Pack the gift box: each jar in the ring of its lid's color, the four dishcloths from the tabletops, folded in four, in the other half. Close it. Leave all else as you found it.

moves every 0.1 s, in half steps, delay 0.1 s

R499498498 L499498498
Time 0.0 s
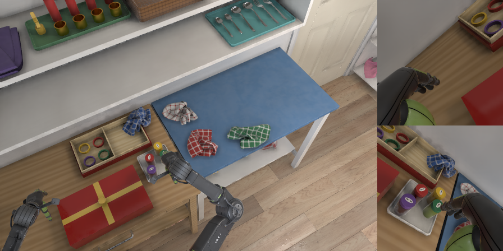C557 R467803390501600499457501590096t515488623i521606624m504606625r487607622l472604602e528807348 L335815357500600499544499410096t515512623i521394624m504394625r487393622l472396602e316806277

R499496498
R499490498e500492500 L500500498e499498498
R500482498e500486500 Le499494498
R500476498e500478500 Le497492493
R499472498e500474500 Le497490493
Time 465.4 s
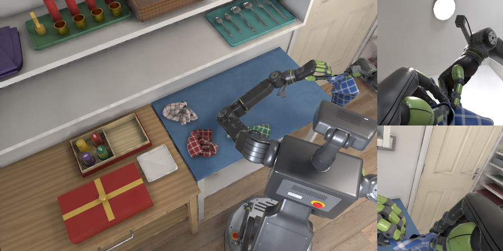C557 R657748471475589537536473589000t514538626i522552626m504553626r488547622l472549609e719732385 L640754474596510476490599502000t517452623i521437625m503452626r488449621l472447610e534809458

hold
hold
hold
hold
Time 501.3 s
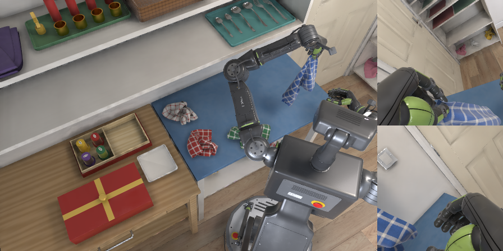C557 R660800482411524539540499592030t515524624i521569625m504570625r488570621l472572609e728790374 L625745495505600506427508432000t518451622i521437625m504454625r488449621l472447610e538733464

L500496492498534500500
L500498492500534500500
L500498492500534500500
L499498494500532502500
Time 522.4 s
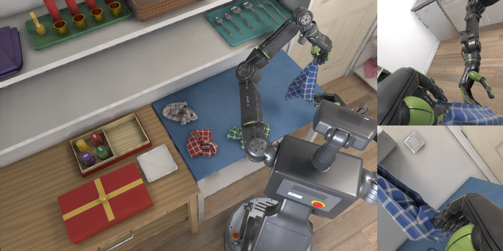C557 R641797473404516523523500597034t515522624i521571626m504571625r488572622l472574609e725795377 L627745489505600498405505532000t518451622i521437625m504454625r488449621l472447610e552742469

R500496498501512502500
R494500499501516502500
R486502499502520500500
R481502502501518502500
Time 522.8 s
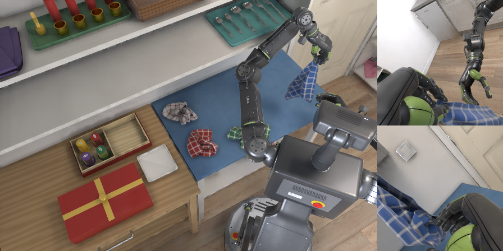C557 R642798473407516533533500594034t515522624i521571626m504572625r488572622l472574609e719808373 L627745489505600499405505532000t518451622i521437625m504454625r488449621l472447610e552742469

R478502505501514502500
R475502509501512502500
R475502509500510502500
R476502507500510500500
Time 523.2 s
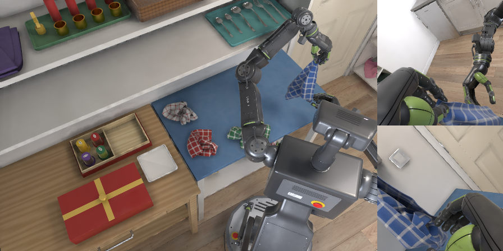C557 R638799475411514543544500590034t515522624i521571626m504572625r488572622l472574609e709821373 L627745489505600499405505532000t518451622i521437625m504454625r488449621l472447610e552742469

R478502505502510500500
R485500503
hold
hold
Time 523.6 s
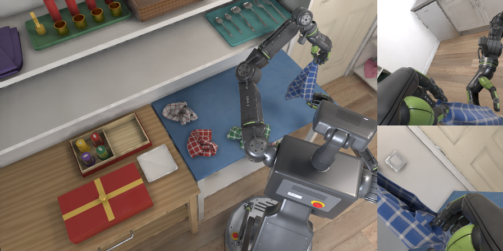C557 R634799477414514549549500587034t515522624i521571626m504572625r488572622l472574609e701827375 L627745489505600498405505532000t518451622i521437625m504454625r488449621l472447610e552742469

hold
hold
hold
R500498498
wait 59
R494502499501508502500
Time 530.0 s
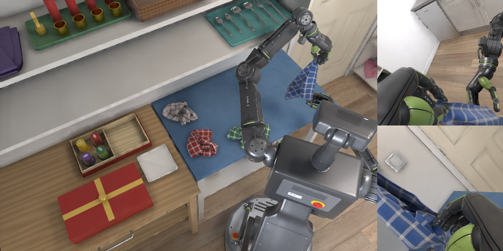C557 R634799477414514549549500587034t515522624i521571626m504572625r488572622l472574609e701827375 L627745489505600499405505532000t518451622i521437625m504454625r488449621l472447610e552742469

R489506502504516507500
R487508503506520510500
R487506505506522508500
R488506506504520507500
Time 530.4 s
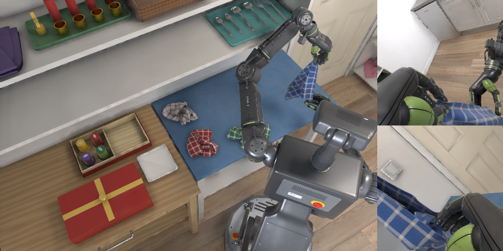C557 R632801478419508558558500581034t515522624i521571626m504572625r488572622l472574609e691834373 L627745489505600499405505532000t518451622i521437625m504454625r488449621l472447610e552742469

R491506504504518507500
hold
hold
hold
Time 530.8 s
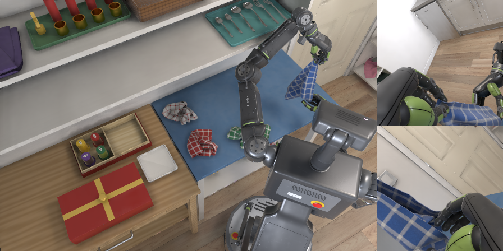C557 R631802479425504566566500575034t515522624i521571626m504572625r488572622l472574609e677841370 L626745489505600498405505532000t518451622i521437625m504454625r488449621l472447610e552742469

R500498498
hold
hold
hold
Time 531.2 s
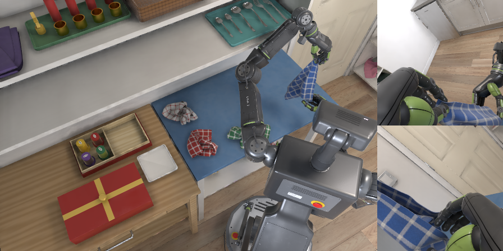C557 R631802479425504566566500575034t515522624i521571626m504572625r488572622l472574609e677841370 L627745489505600498405505532000t518451622i521437625m504454625r488449621l472447610e552742469

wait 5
Rt500506500i500494500m500495500r500495500l500495500
hold
Ri500493500m500495500r500495500l500495500
Rt500505500i500493500m500495500r500495500l500495500
Rt500504500i500493500m500495500r500495500l500495500
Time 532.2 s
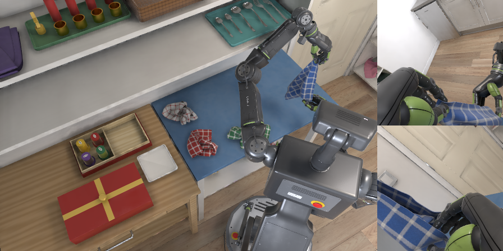C557 R631802479425504566566500575024t515528624i521565626m504567625r488567622l472569609e677841370 L626745489505600498405505532000t518451622i521437625m504454625r488449621l472447610e552742469

Rt500504500i500493500m500495500r500495500l500495500
Rt500504500i500493500m500494500r500495500l500495500
Rt500504500i500493500m500495500r500495500l500495500
Rt500504500i500493499m500494500r500495500l500495500
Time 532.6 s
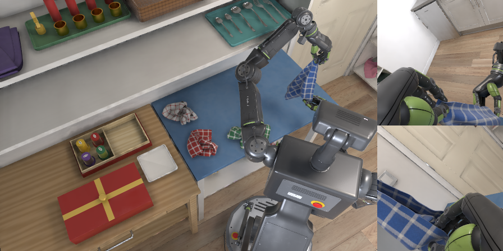C557 R631802479425504566566500575012t515532624i521557626m504561626r488561622l472563609e677841370 L626745489505600498405505532000t518451622i521437625m504454625r488449621l472447610e552742469

Rt500505500i500492499m500494500r500495500l501495500
Rt500505500m500494500r500495500l501495500
Rt500505500i500496499m500494500r500495500l500495500
Rt500506500m500494500r500495500l500495500
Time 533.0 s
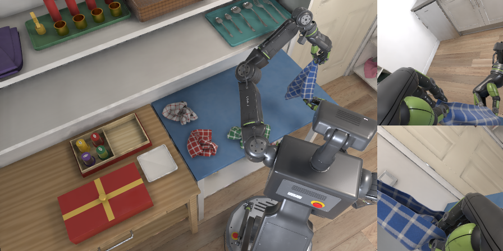C557 R631802479425504566566500575001t515536625i521550626m504554626r488555622l473557609e677841370 L626745489505600498405505532000t518451622i521437625m504454625r488449621l472447610e552742469

Rt500508499m500494499r500495500l500495500
Rt500507498i499496499m500498499r500495500l500495500
Rt501512496i499493497m501498498
Rt502516494i499490496m501497498
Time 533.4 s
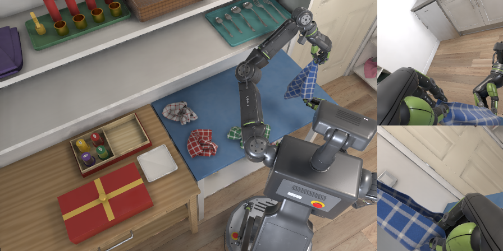C557 R631802479425504566566500575000t515538626i521550626m504548626r487549622l472551609e677841370 L626745489505600498405505532000t518451622i521437625m504454625r488449621l472447610e552742469

hold
hold
Rt501515495
hold
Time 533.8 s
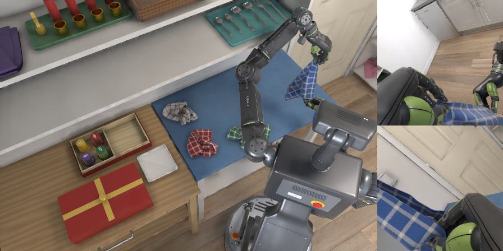C557 R631802479425504566566500575000t515539625i522550626m504548625r488547622l472549609e677841370 L626745489505600498405505532000t518451622i521437625m504454625r488449621l472447610e552742469

hold
hold
hold
hold
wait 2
